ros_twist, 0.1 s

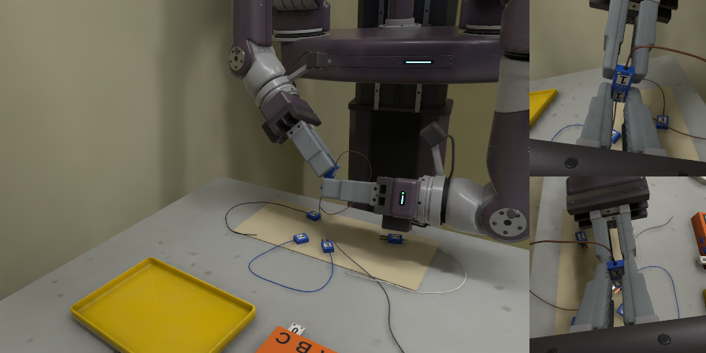R 386 -21 117, 34 69 -64, 91 -6 41, 15. L 400 -4 88, -4 -100 -5, -91 6 -41, 15. Camera 924 159 356, -81 -43 -41, -44 89 -6

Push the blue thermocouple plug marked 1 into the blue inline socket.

right_twist: {linear: {x: 0.007, y: -0.006, z: -0.016}, angular: {x: 0.00, y: 0.00, z: 0.00}}
right_gripper: {position: 0.000}
left_twist: {linear: {x: 0.000, y: 0.000, z: 0.000}, angular: {x: 0.00, y: 0.00, z: 0.00}}
left_gripper: {position: 0.000}
